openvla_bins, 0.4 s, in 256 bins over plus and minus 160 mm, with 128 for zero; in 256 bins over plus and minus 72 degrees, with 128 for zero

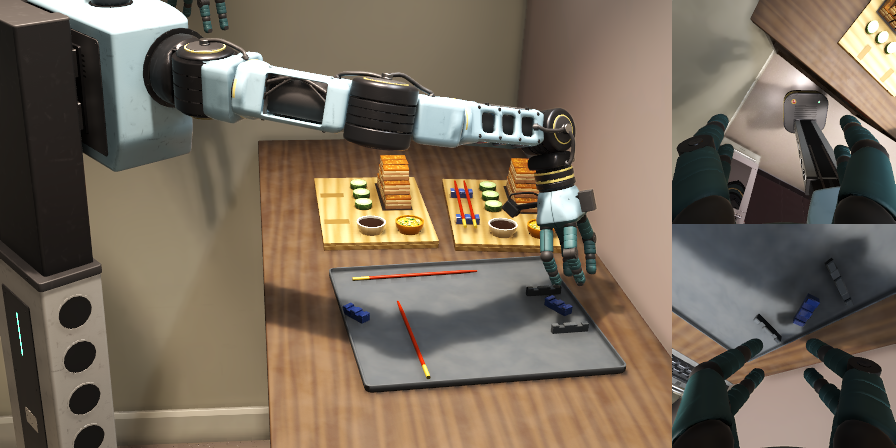R 366 74 1508, 22 97 12, 49 -22 84, 44, tips 19 -29 131, 19 31 131, -19 30 131, -19 -30 131. L -272 -402 1910, -2 91 42, 65 33 -69, 112, tips 19 66 131, 19 -66 131, -19 -66 131, -19 66 131. Base. Camera 789, 2 -90 -43

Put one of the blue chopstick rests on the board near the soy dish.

127 126 137 126 155 122 64 128 127 128 128 129 128 128 128 128 128 128 128 128 128 128 128 128 128 255 128 128 128 128 128 128 128 128 128 128 128 128 128 128 128
